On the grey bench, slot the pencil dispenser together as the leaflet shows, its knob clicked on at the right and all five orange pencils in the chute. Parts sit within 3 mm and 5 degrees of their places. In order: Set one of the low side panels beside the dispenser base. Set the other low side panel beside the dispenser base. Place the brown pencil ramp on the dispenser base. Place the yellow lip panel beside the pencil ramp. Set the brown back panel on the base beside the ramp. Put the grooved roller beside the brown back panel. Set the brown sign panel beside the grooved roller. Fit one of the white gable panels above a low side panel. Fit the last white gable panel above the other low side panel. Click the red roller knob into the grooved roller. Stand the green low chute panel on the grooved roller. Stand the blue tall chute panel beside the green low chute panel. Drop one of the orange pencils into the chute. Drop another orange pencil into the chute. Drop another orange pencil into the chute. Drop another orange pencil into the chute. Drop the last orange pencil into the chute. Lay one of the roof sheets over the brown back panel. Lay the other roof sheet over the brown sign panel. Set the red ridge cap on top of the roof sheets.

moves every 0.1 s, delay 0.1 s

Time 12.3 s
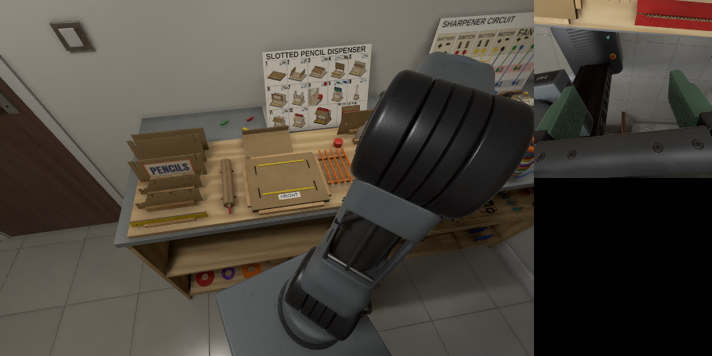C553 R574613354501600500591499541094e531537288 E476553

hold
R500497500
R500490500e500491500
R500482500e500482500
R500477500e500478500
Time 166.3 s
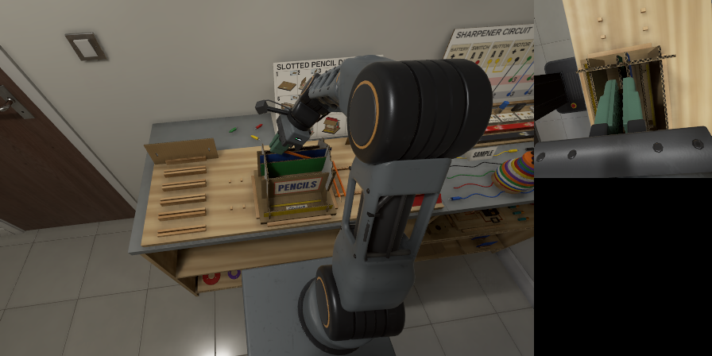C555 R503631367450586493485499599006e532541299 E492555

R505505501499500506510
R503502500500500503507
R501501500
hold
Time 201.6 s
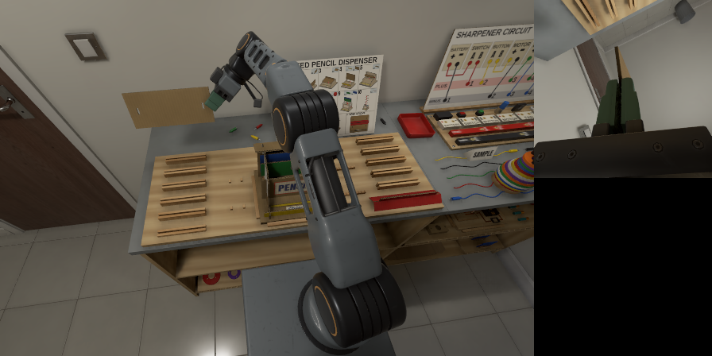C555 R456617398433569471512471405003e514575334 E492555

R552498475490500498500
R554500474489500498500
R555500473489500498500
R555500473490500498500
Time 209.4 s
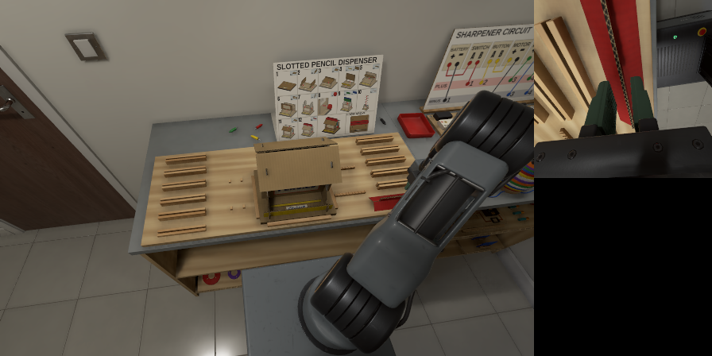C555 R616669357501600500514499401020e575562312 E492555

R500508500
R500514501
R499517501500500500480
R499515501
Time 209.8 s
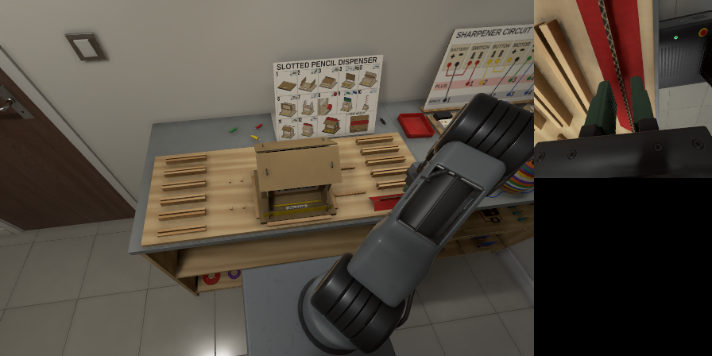C555 R616674357501600500514499401020e576564314 E492555

R500510500
hold
hold
hold
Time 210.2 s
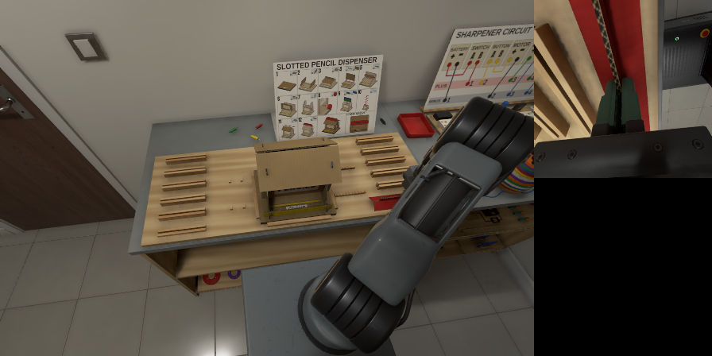C555 R616677357501600500514499401004e577566315 E492555

hold
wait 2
R499496500
R497490500
R493479501
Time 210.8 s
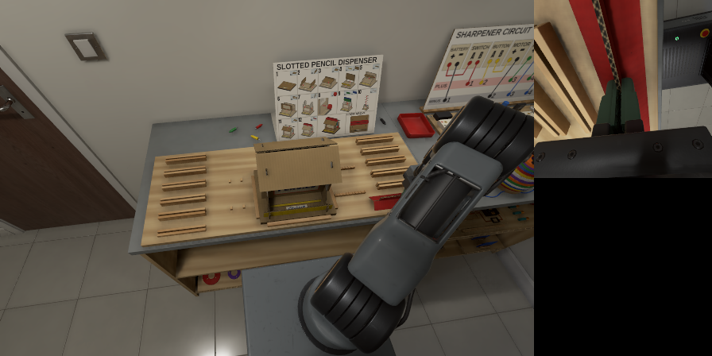C555 R616676357501600500514500401003e577566315 E492555

R487468502
R480458503
R476453503
R473450503
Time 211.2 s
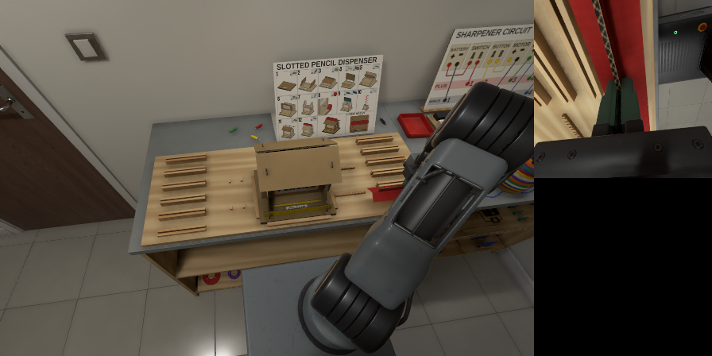C555 R609661358502600500514500401003e570557311 E492555

R472450503500500501500
R472449503
R472449504
R470452504
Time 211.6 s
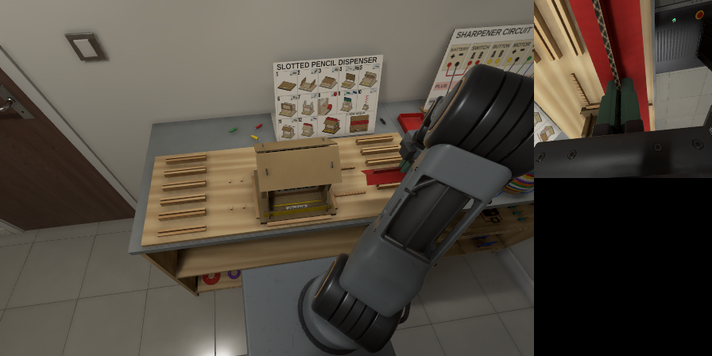C555 R597639359501600500514500401003e558546301 E492555

R467458504
R461468505
R455478506
R449489507
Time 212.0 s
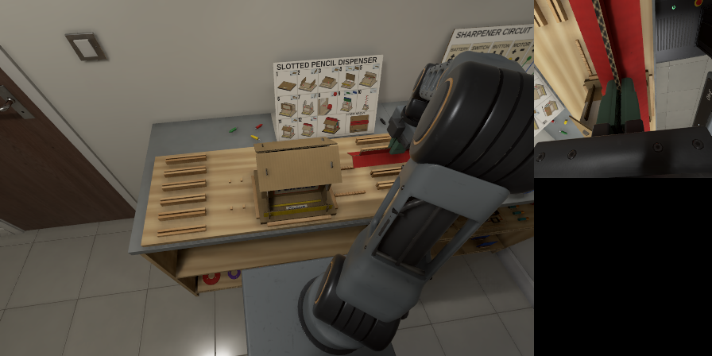C555 R581623361501600500514500401003e547540293 E492555

R445497508
R442500508
R441500508
R442500508
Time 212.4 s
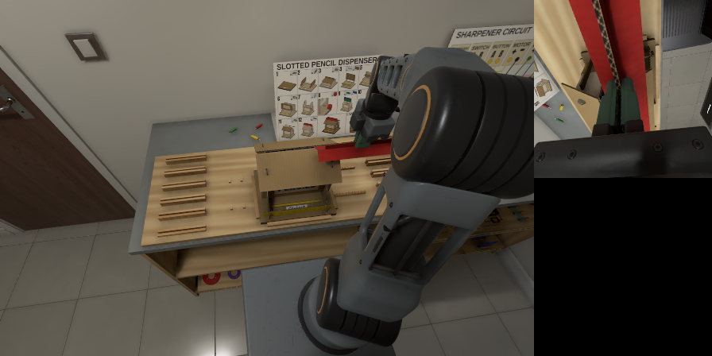C555 R557621364501600500514500401003e540538289 E492555

R442501508
R442503508
R445505507
R454508506
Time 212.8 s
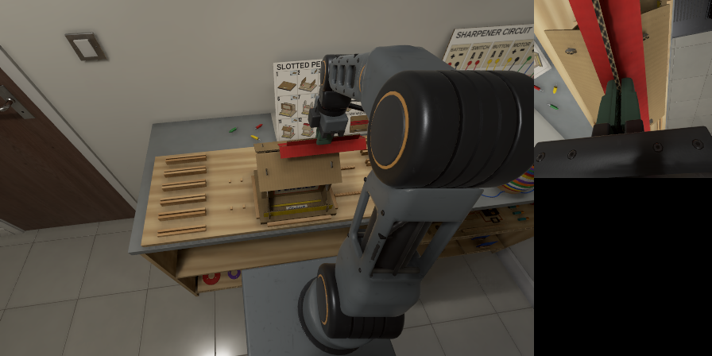C555 R532621367501600500514500401003e535538290 E492555

R465510505
R479510504
R491507502
R497504501
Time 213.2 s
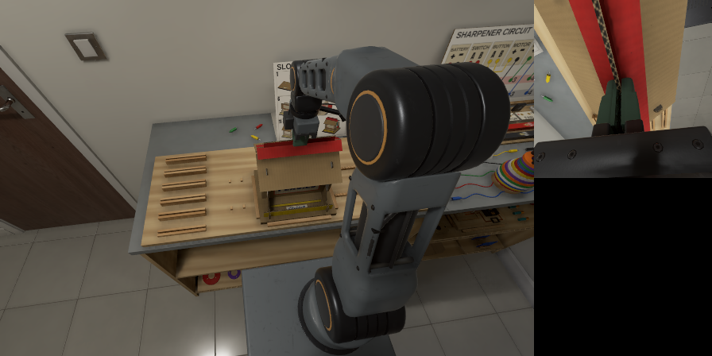C555 R519625368501600500514500401003e531539293 E492555

R499501500501500500500
hold
hold
hold
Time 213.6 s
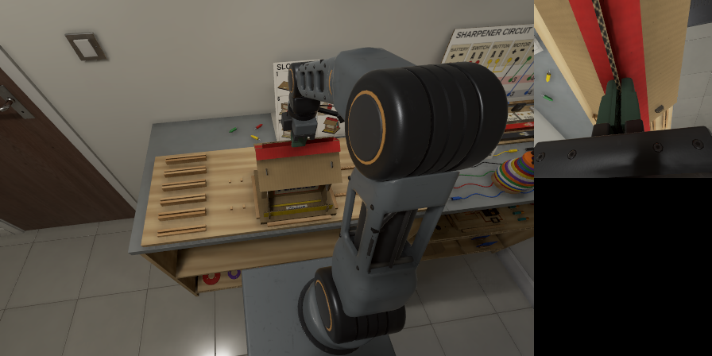C555 R519626369501600501514501401003e531539294 E492555

R500502501
R500504501
R501505500
R501505500
R500505500
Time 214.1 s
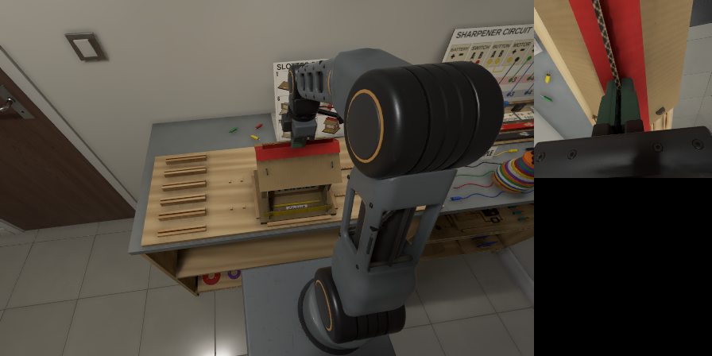C555 R519627369501600501514501401003e531540294 E492555

R500504500
R500502500
hold
hold
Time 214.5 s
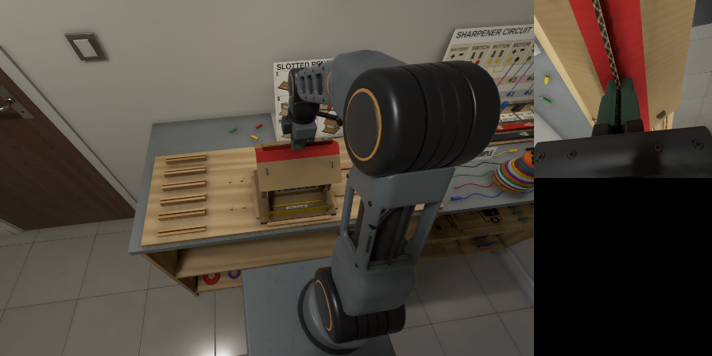C555 R519629369501600501514501401003e531540295 E492555

R500500500500500500511
hold
hold
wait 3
R500498500
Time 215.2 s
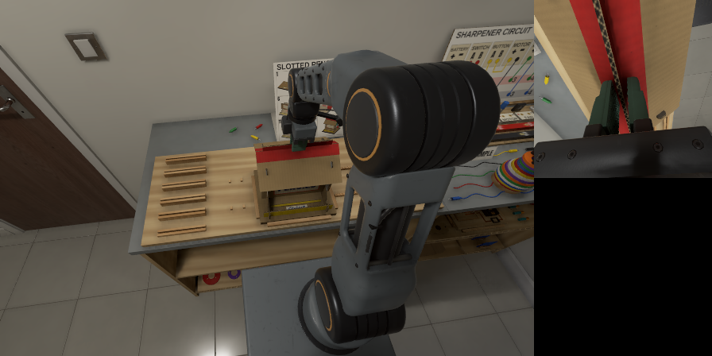C555 R519629369501600501514501401014e531540295 E492555

R500493500
R501486498500500500540
R504478493500500500540
R507471486500500500540
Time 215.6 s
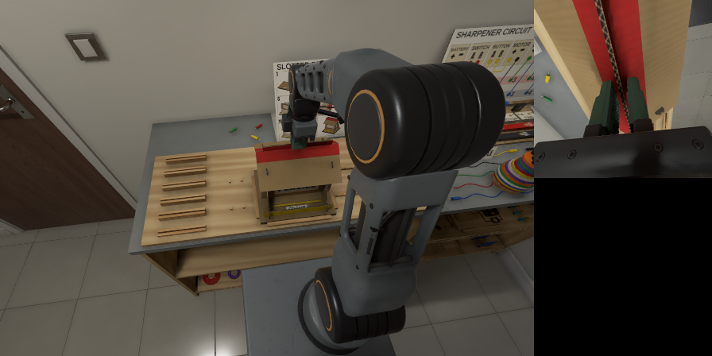C555 R519626368501600501514501401014e531539293 E492555

R511467478500500500540
R514467474500500500540
R514470473500500500539
R512475477
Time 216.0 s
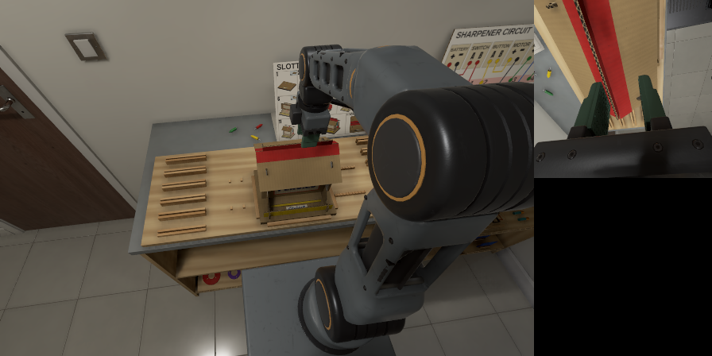C555 R524612360501600502514502401040e533536280 E492555

R508483483
R505491491
R502497497
hold
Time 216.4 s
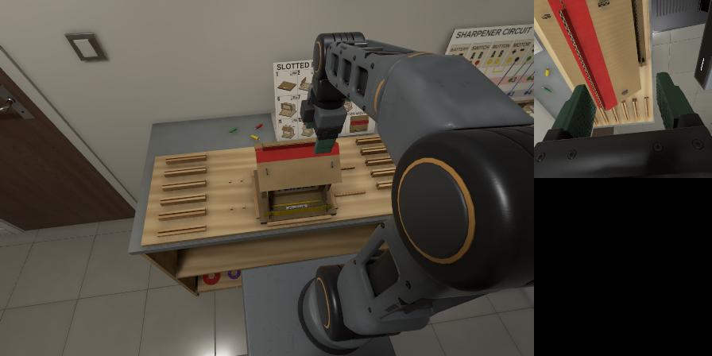C555 R527604352501600502514502401070e535535270 E492555

R500500500
hold
hold
hold
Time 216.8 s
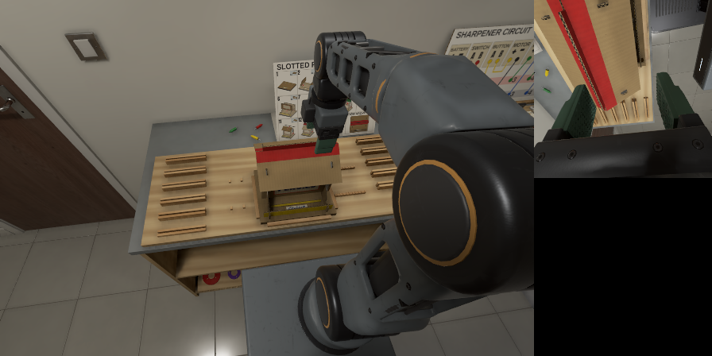C555 R528604352501600502514501401070e535535270 E492555

hold
hold
hold
hold
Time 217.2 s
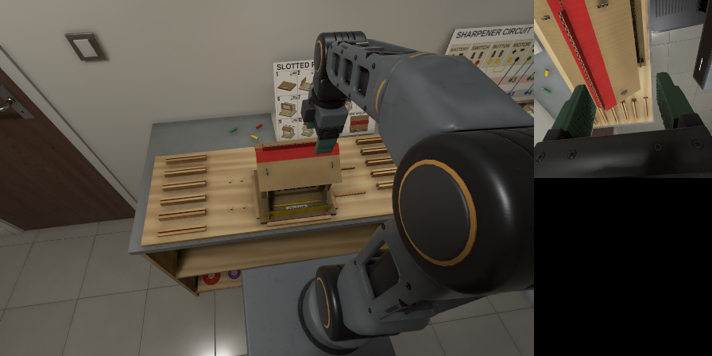C555 R528604352501600502514501401070e535535270 E492555

done
